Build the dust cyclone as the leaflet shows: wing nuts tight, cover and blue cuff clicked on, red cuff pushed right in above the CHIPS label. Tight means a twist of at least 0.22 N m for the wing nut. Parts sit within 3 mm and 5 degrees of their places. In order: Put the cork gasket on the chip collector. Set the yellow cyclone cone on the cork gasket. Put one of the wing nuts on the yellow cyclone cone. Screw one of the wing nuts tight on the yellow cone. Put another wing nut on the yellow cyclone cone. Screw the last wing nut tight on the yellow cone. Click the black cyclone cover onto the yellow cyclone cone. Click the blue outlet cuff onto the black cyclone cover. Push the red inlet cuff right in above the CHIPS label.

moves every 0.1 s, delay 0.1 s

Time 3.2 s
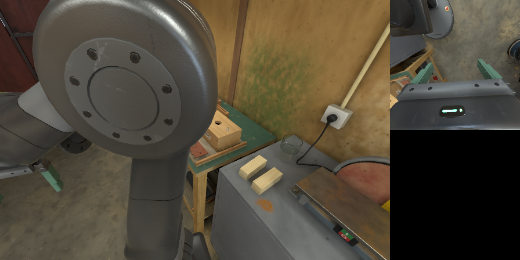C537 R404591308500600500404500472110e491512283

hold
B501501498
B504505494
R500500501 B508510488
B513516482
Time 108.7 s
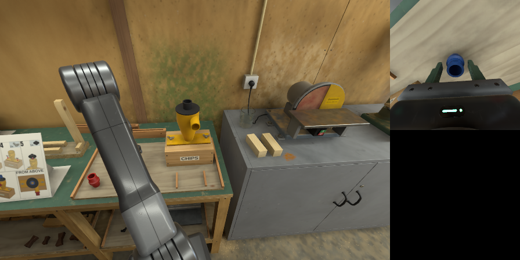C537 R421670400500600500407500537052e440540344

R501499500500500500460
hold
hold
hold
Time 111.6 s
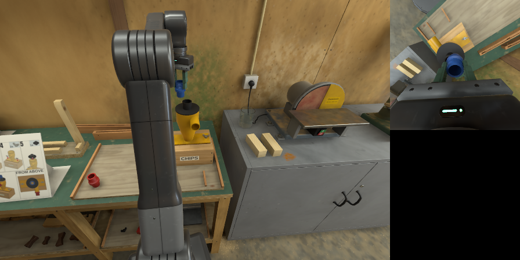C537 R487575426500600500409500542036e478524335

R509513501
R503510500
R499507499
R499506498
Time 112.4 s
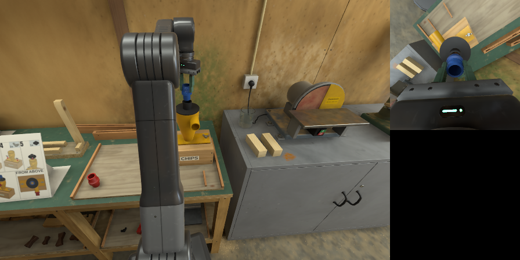C537 R490581428500600500410500543036e479525335

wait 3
R499499498
hold
R499499498
hold
hold
R499501499
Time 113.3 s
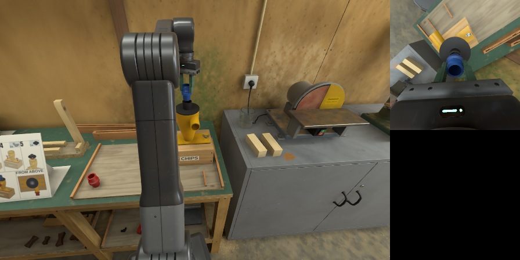C537 R490581427500600500410500543036e479525335

R500503499
R500504499
R500504499
R500505499
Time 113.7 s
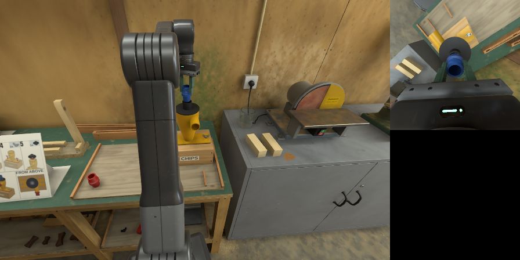C537 R490583427500600500410500543036e479525335

R500505499
R500505499
R500505499
R499505498
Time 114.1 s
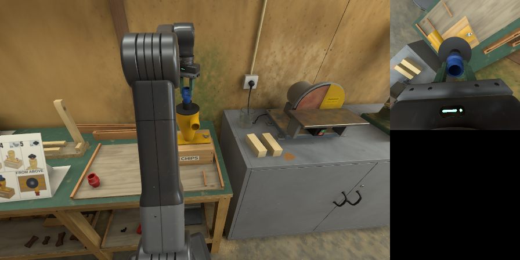C537 R490586428500600500410500543036e479525336

R499505498
R499504498
R499505498
R499505499
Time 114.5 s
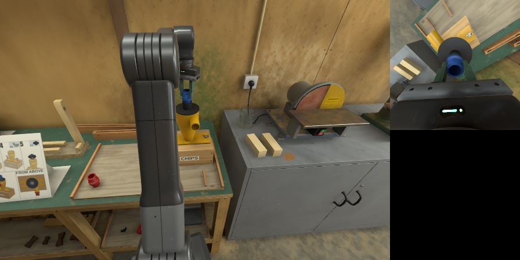C537 R490588428500600500410500543036e479525335

R499505499
R500505498
R500505498
R499504498
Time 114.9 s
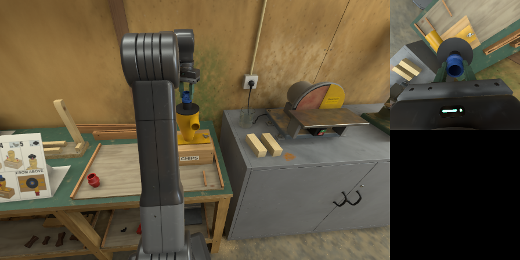C537 R490591428500600500410500543036e479525336

R499505499
R499506499
R499509499
R499511499
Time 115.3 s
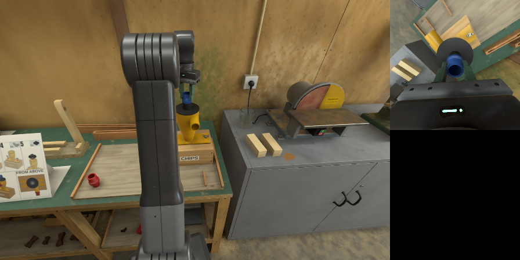C537 R490591428500600501410500543036e479525336

R499513499
R499515498
R500500500500500500500
R499498499
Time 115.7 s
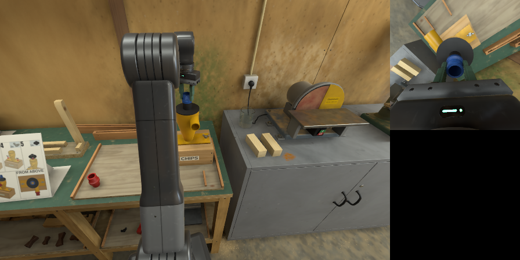C537 R490591428500600501410500543037e479525336

hold
hold
hold
hold
R499497498499500500500
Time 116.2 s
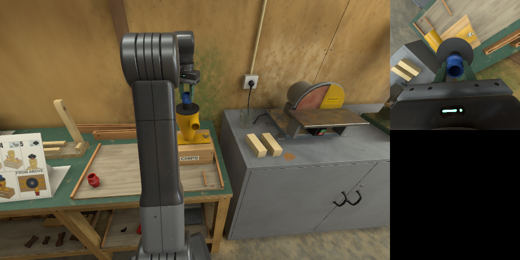C537 R490591428500600501410500543036e479525335

R499496498
hold
hold
hold
R499499498500500500500
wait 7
R499499499500500500526
hold
hold
hold
hold
hold
hold
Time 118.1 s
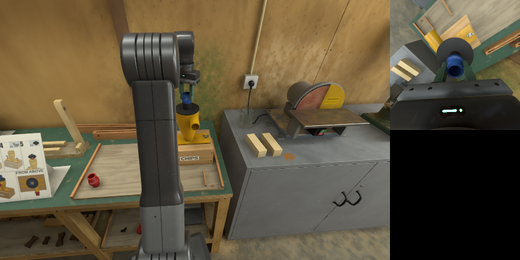C537 R490591428500600501410500543036e479525335

hold
hold
R500499498
hold
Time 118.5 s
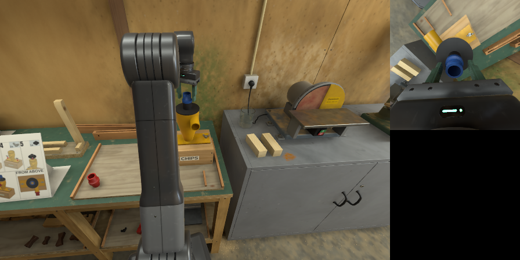C537 R490591428500600501410500543062e479525335

hold
R499498497499500501500
R496493490494502503500
R491492481489504505500
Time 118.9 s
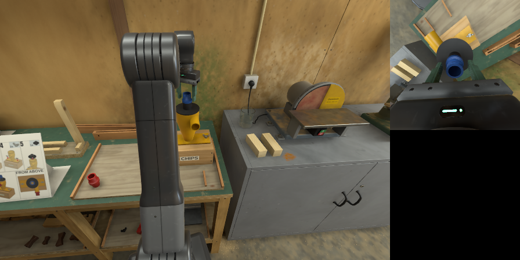C537 R489590426498600497410500544062e479525336

R481503471489504506500
R473516464490503505500
R469523460491502505500
R468525460492502505500
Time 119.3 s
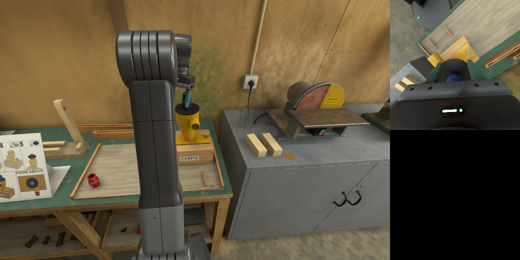C537 R481594415491598484412500548062e478524333

R468525460491503505500
R468524461491503505500
R466525463491503505500
R464525465492503505500
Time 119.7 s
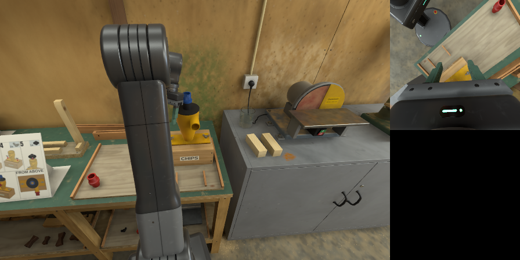C537 R467605399483595472414500551062e476521327

R462525468492502506500
R460525472492502506500
R458525476492503505500
R456525480492503505500
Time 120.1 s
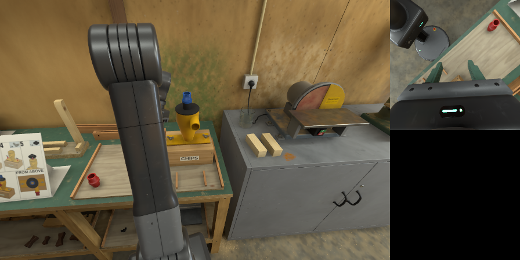C537 R451616386475589462416500554062e472520325

R454525483493502505500
R453526487493502505500
R452524491494502505500
R452524494494502505500
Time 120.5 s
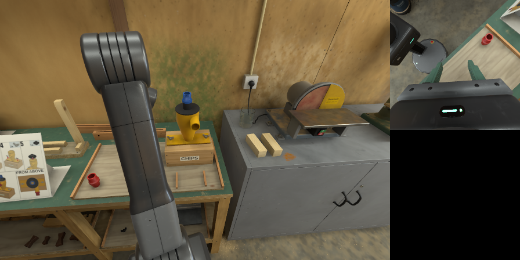C537 R428629379467582453418500557062e462525333

R452524495494503505500
R452524495494503505500
R451523496494502506500
R451523496494502506500
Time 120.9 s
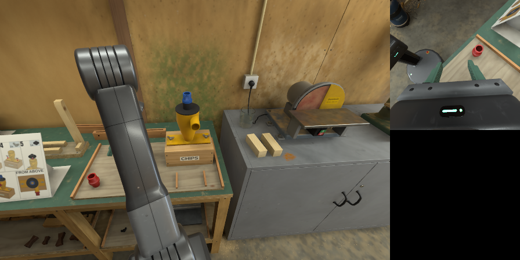C537 R408639377460575447420500560062e452533341

R452524497494503505500
R453523496495503505500
R455523497494502505500
R461522497493502506500
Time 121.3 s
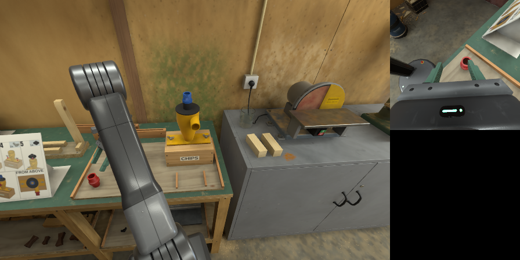C537 R387650376454567441422501562062e441544348

R472520498493503507500
R484515498494503506500
R493507499497502504500
R498502500499501502500
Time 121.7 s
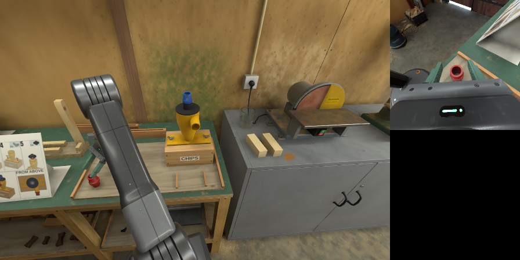C537 R379656375448558438424501565062e436551353

hold
hold
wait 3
R502499500
hold
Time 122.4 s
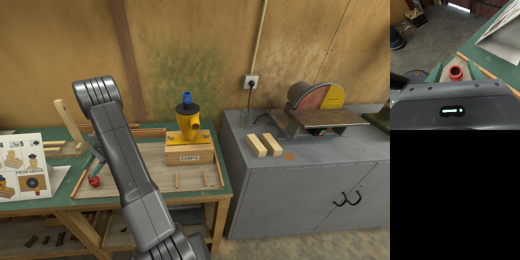C537 R379657375447557438424500565062e436552354

hold
hold
R501507499
R501515499
R501520499
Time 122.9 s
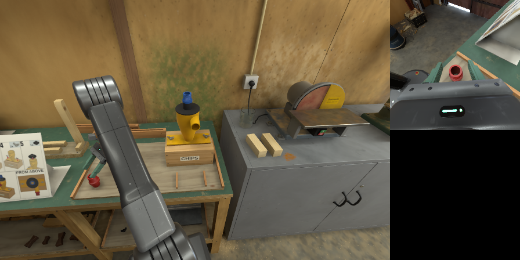C537 R379658375447558438424500565062e436553355

R501519499
R502517499
R501513499
R501507499
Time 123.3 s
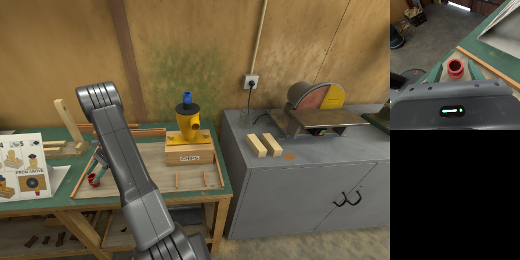C537 R379667375447557438424500565062e434559358

hold
hold
R501499500500500500460
R501500500500500500460
R501500499500500500460
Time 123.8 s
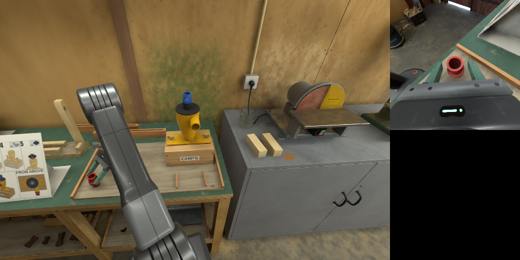C537 R379668375447557438424500565062e433559359

R501499499500500500460
R501498499500500500461
hold
hold
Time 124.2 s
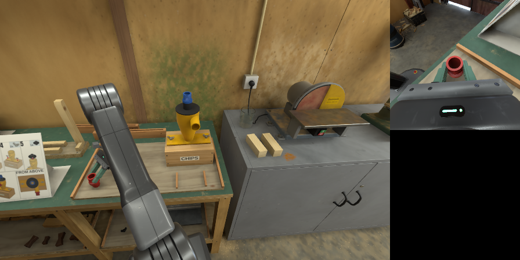C537 R379668375447557438424500565036e433559358

hold
R502498500
R511491499502499499500
R522484499505498498500
R537479499510495495500
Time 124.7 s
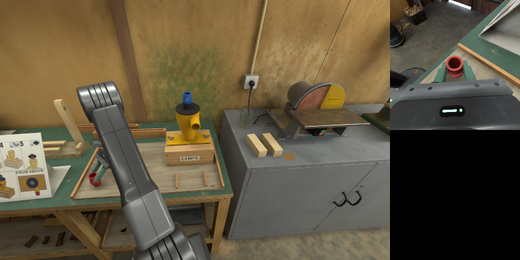C537 R384665375448560439423499564036e436555356

R548479500514492492500
R553479500517490490500
R555479501518490489500
R556478501518490489500
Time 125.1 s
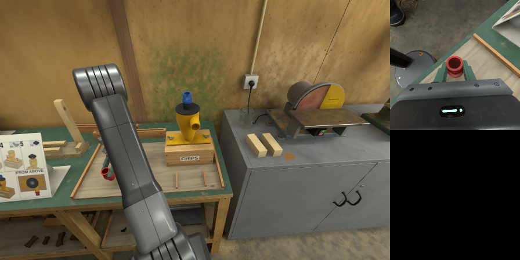C537 R405656375464579450416496554036e446539346

R556477501518490490500
R556477502518490490500
R556477503518490490500
R556478503519491491500
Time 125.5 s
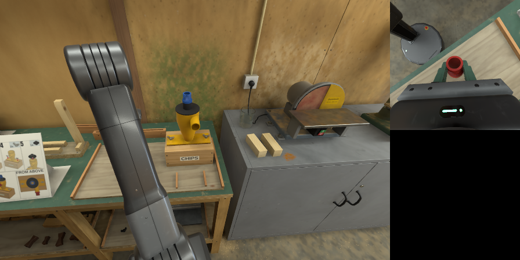C537 R428647376482593469408496540036e456526331

R556477503519491492500
R555477503519490493500
R555477504520490494500
R555477503520491494500
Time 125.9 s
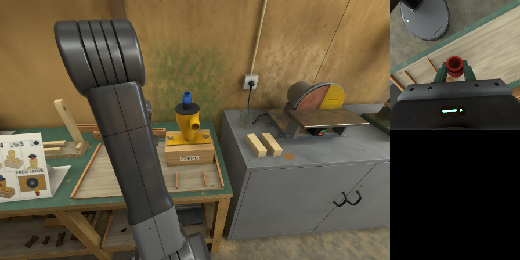C537 R451637378494600494404495526036e469517314

R554476503521491495500
R554476504521490495500
R554476504521490496500
R553476504521491497500
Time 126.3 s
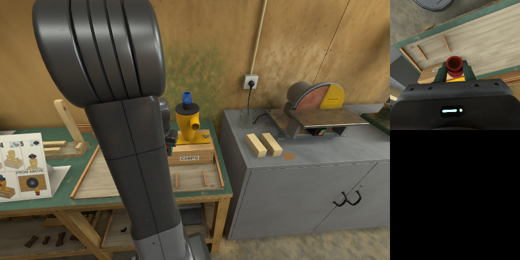C537 R474627380498597523401495511036e479512294

R553476504521491497500
R551477504520491497500
R547478504518492497500
R536483505514494497500
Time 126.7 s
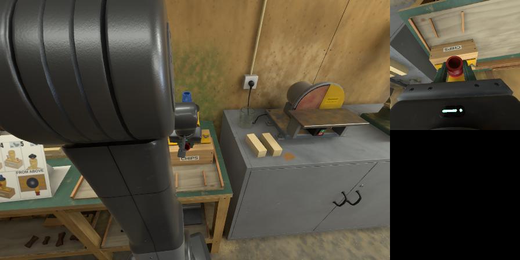C537 R495618381496587550400497496036e482512279

R524488506510496497500
R512494508505498498500
R504498508502499500500
R500500508
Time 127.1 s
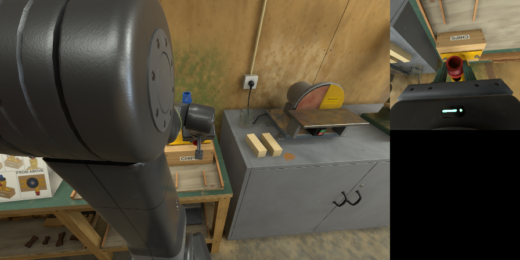C537 R501615384496582557400500492036e482512279

R499499507
R499499505
hold
hold
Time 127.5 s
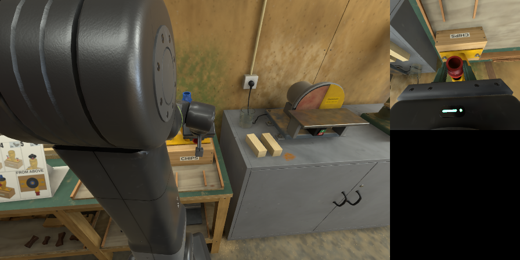C537 R501614386495582557400500492036e482511281

hold
hold
hold
R499500500
R498501500
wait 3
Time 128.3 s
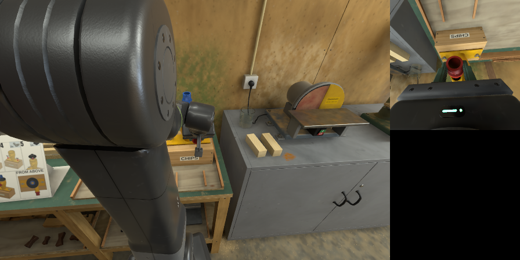C537 R501615386495582557400500492036e482511281

R500499501
R499499504
R499500506
R499500506
R499499505
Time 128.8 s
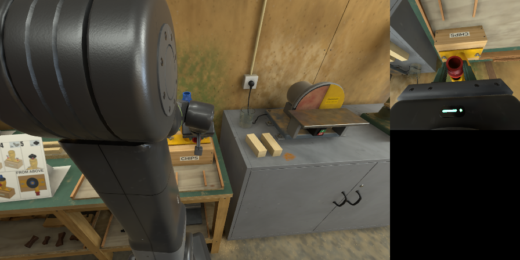C537 R501615388495582557400500492036e482511283

R499499505
R500500506
R500500506
R499499506
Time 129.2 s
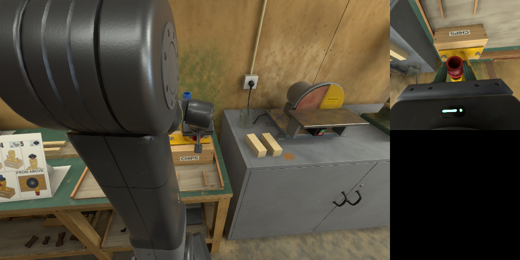C537 R501615391495582557400500492036e482511285

R499499505
R499500505
R499500505
R499500505
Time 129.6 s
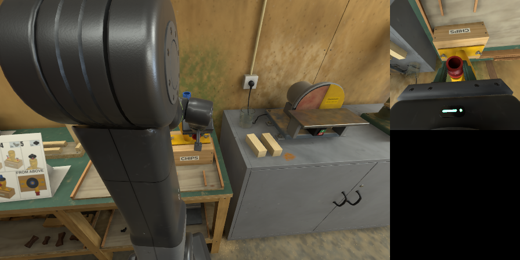C537 R500614393496582557400500492036e483511287

R499500505
R499500505
R499499505
R499500505
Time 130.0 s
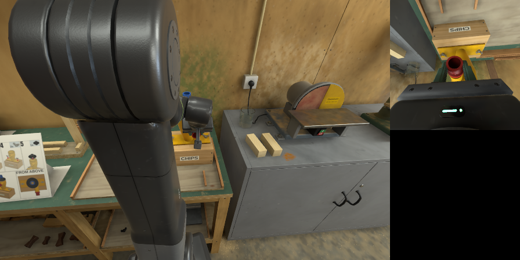C537 R500615395496582557400500492036e483512289

R499500505
R499500505
R499499505
R499500505
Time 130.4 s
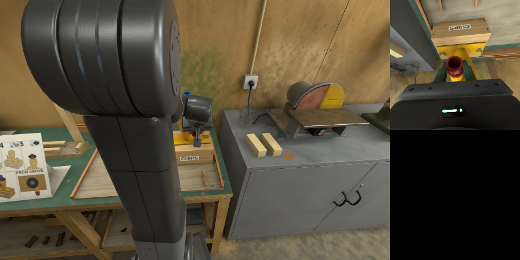C537 R500614398496582557400500492036e483512292

R499500505
R499500504
hold
hold
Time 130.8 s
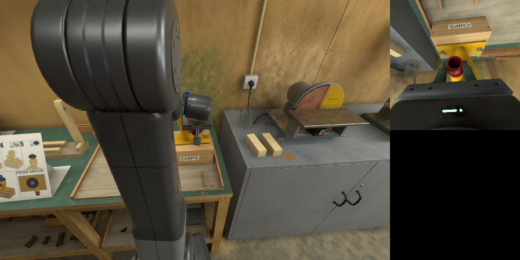C537 R500615399496582557400500492036e483512293

R499500501500500500526
hold
hold
hold
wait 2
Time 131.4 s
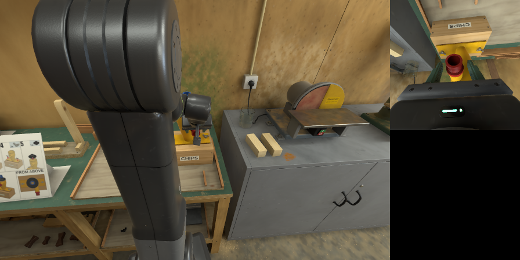C537 R500615399496582557400500492062e483512293

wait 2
R500498497
R501491490
R501484483
R502480477
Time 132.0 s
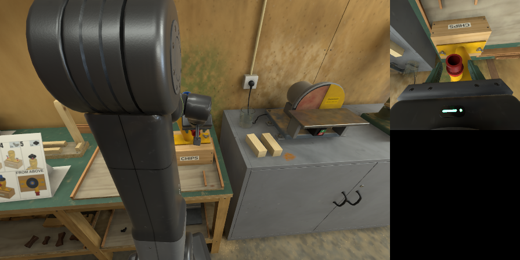C537 R500613398496582557400500492062e483512290

R502479474
R502479470
R502480468
R502485472
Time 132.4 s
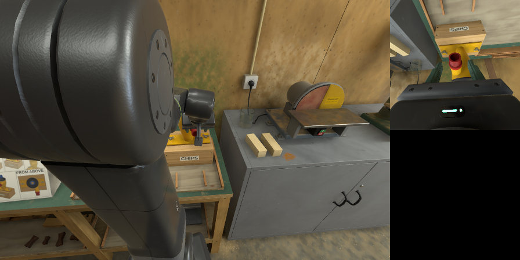C537 R501603385496582558400500492062e481512270

R501489481
R500494491
R500498497
hold
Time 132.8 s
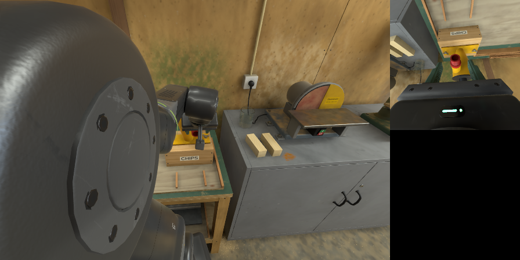C537 R501599378496582558400500492062e481513263

hold
hold
R499508511503500500500
R498517522505500500500
R498522528506501500500
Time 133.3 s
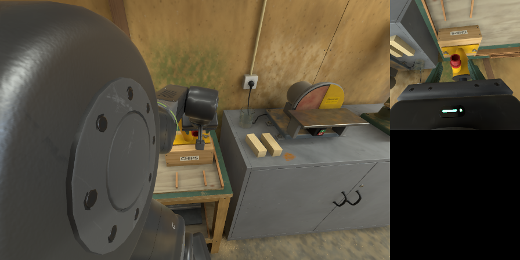C537 R501602381496580560400500492062e481513269

R498521529506501501500
R498520526
R498518524502500500500
R498515521
